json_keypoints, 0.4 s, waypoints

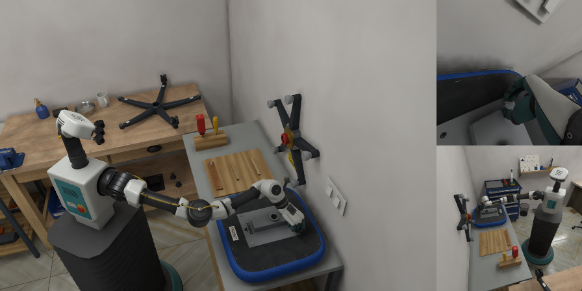R 278 -846 88, 0 0 -100, -18 -98 0, 20, tips 15 30 124, 24 65 125, 6 64 126, -9 40 65, -21 39 59. Base. Camera -663 -1017 1337, 68 37 -64, 42 -90 -7
{"arm": {"points": [278.0, -845.2, 207.5, 281.6, -826.0, 87.4, 274.5, -865.2, 87.6], "thumb": [14.7, 29.8, 124.4], "index": [23.9, 65.0, 125.3], "middle": [5.9, 64.4, 125.5], "ring": [-9.5, 40.1, 65.3], "little": [-21.5, 39.0, 58.9]}, "base": [0.0, 0.0, 0.000]}

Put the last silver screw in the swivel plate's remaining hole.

{"arm": {"points": [285.9, -837.0, 272.0, 287.9, -819.0, 151.7, 281.5, -858.0, 152.2], "index": [23.9, 64.8, 125.4], "middle": [5.9, 64.8, 125.4], "ring": [-9.5, 40.2, 65.7]}, "base": [0.1, 0.2, 0.000]}
